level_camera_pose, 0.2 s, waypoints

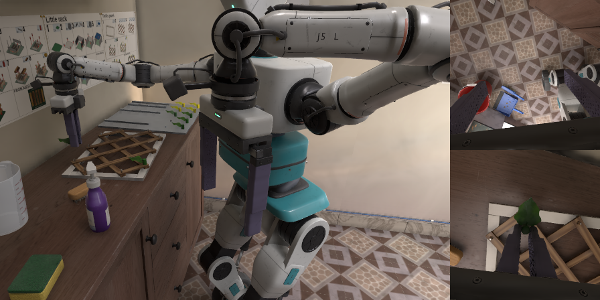R -482 435 964, 1 100 1, 2 -1 100, 13. L 16 292 428, 0 100 0, -50 0 87, 128. Base. Camera 529, 2 42 91, 100 -4 0
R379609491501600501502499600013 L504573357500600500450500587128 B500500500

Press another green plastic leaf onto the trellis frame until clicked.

R378609489500600500502500600000
